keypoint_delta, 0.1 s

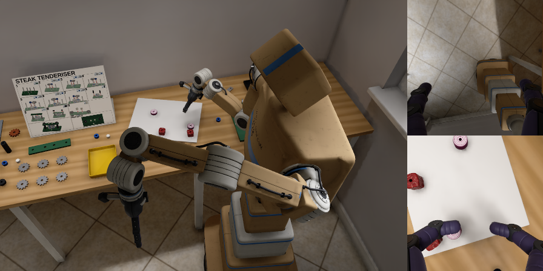R -61 1234 1205, -30 94 14, 42 0 91, 38, tips 0 -27 130, 0 27 131. L -169 899 433, 0 100 0, -8 0 100, 126, tips 0 75 146, 0 -74 147. Base. Camera 1336, 1 77 64, 100 -1 0

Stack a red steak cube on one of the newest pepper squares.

R459502475501500495488500490t500500500i500500500 L500500500500500500501500500
